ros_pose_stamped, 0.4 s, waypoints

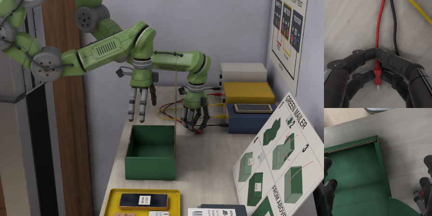R 381 -77 137, 0 0 -100, 0 100 0, 126, tips 18 -74 147, 18 74 147, -18 74 147, -18 -74 147. L 531 81 15, -2 2 -100, 63 78 0, 0, tips 19 1 146, 18 -8 147, -18 -10 146, -18 11 145. Base. Camera 788 -1403 719, -23 89 -38, 97 25 0
right_pose: {position: {x: 0.3813, y: -0.0767, z: 0.1374}, orientation: {x: 0.000, y: -1.000, z: 0.000, w: 0.000}}
right_gripper: {position: 0.1261}
right_thumb: {thumb_x: 0.0184, thumb_y: -0.0738, thumb_z: 0.1467}
right_index: {index_x: 0.0184, index_y: 0.0736, index_z: 0.1467}
right_middle: {middle_x: -0.0184, middle_y: 0.0736, middle_z: 0.1467}
right_ring: {ring_x: -0.0184, ring_y: -0.0736, ring_z: 0.1467}
left_pose: {position: {x: 0.5307, y: 0.0808, z: 0.0149}, orientation: {x: -0.333, y: -0.943, z: -0.004, w: 0.012}}
left_gripper: {position: 0.0000}
left_thumb: {thumb_x: 0.0189, thumb_y: 0.0009, thumb_z: 0.1464}
left_index: {index_x: 0.0184, index_y: -0.0076, index_z: 0.1472}
left_middle: {middle_x: -0.0184, middle_y: -0.0104, middle_z: 0.1456}
left_ring: {ring_x: -0.0184, ring_y: 0.0107, ring_z: 0.1452}
base: {forward: 0.0000, left: 0.0000, turn_left: 0.000}

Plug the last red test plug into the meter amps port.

right_pose: {position: {x: 0.3814, y: -0.0766, z: 0.1373}, orientation: {x: 0.000, y: -1.000, z: 0.000, w: 0.000}}
left_pose: {position: {x: 0.5296, y: 0.0934, z: 0.0341}, orientation: {x: -0.308, y: -0.951, z: -0.004, w: 0.013}}
left_thumb: {thumb_x: 0.0187, thumb_y: -0.0309, thumb_z: 0.1223}
left_index: {index_x: 0.0184, index_y: 0.0380, index_z: 0.1104}
left_middle: {middle_x: -0.0184, middle_y: 0.0310, middle_z: 0.1142}
left_ring: {ring_x: -0.0184, ring_y: -0.0300, ring_z: 0.1157}
